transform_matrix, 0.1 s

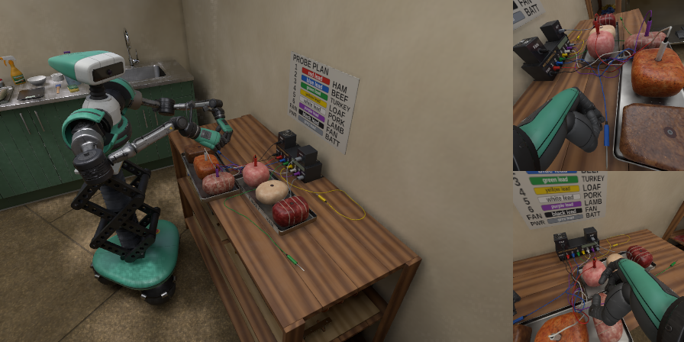R 542 -212 239, 18 56 -81, 94 -34 -3, 11, tips 17 28 107, 17 66 108, 7 43 74, -10 40 66, -22 39 59. L 556 92 66, -31 -22 -93, -73 68 8, 0, tips 21 -44 80, 17 -48 125, 6 -43 74, -10 -40 66, -22 -38 60. Base. Camera 565 -1378 905, 10 81 -57, 99 -13 0
right matrix: 0.293 0.940 0.176 0.542 0.755 -0.341 0.560 -0.212 0.586 -0.031 -0.810 0.239; gripper: 0.011; thumb: 0.017 0.028 0.107; index: 0.017 0.066 0.108; middle: 0.007 0.043 0.074; ring: -0.010 0.040 0.066; little: -0.022 0.039 0.059
left matrix: -0.608 -0.732 -0.309 0.556 -0.702 0.677 -0.221 0.092 0.370 0.083 -0.925 0.066; gripper: 0.000; thumb: 0.021 -0.044 0.080; index: 0.017 -0.048 0.125; middle: 0.006 -0.043 0.074; ring: -0.010 -0.040 0.066; little: -0.022 -0.038 0.060
base: 0.000 0.000 0.000

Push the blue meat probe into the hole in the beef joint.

right matrix: 0.293 0.940 0.177 0.541 0.755 -0.341 0.560 -0.212 0.586 -0.031 -0.810 0.239; thumb: 0.017 0.028 0.106; index: 0.017 0.066 0.107; middle: 0.007 0.044 0.074; ring: -0.010 0.040 0.065; little: -0.021 0.040 0.060
left matrix: -0.607 -0.732 -0.309 0.549 -0.702 0.676 -0.224 0.090 0.374 0.081 -0.924 0.045; thumb: 0.021 -0.045 0.080; index: 0.017 -0.049 0.125; middle: 0.007 -0.043 0.074; ring: -0.010 -0.041 0.067
